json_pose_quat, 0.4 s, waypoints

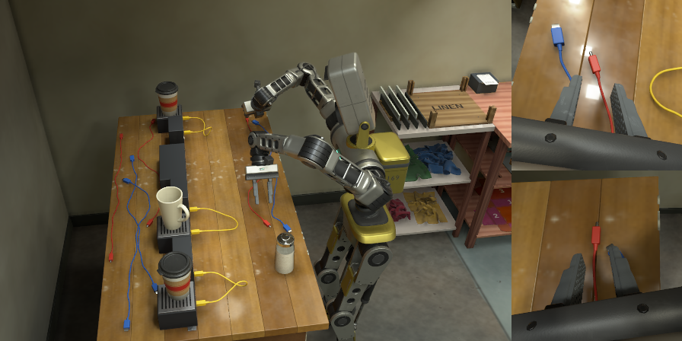R 375 -431 1160, 15 -63 -76, -97 -24 1, 29. L 410 132 1166, 1 64 -77, 100 -1 0, 35. Base. Camera 642 1544 2411, -11 -78 -61, -99 14 0
{"right": {"position": [0.375, -0.431, 1.160], "rotation": [0.214, 0.741, -0.577, 0.268], "gripper": 0.029}, "left": {"position": [0.410, 0.132, 1.166], "rotation": [0.237, -0.669, -0.661, -0.243], "gripper": 0.035}, "base": [0.000, 0.000, 0.000]}

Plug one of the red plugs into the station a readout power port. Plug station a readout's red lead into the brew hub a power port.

{"right": {"position": [0.375, -0.431, 1.161], "rotation": [0.212, 0.742, -0.576, 0.268]}, "left": {"position": [0.407, 0.132, 1.162], "rotation": [0.242, -0.659, -0.672, -0.237]}, "base": [-0.001, 0.000, 0.000]}
